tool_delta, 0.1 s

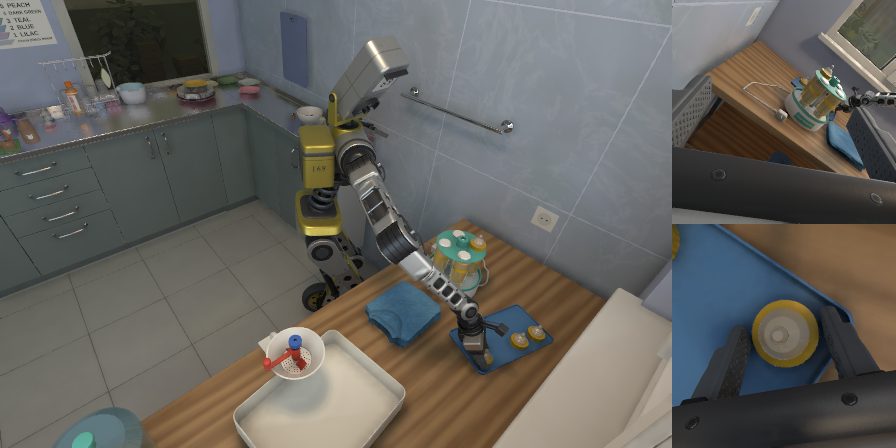R 473 965 600, 47 87 -17, -35 0 -94, 58. L 214 683 1511, 74 7 -67, -59 -40 -70, 110. Base. Camera 988, 2 62 78, 100 -3 0

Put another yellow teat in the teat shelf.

R500500500500500500460 B500500500
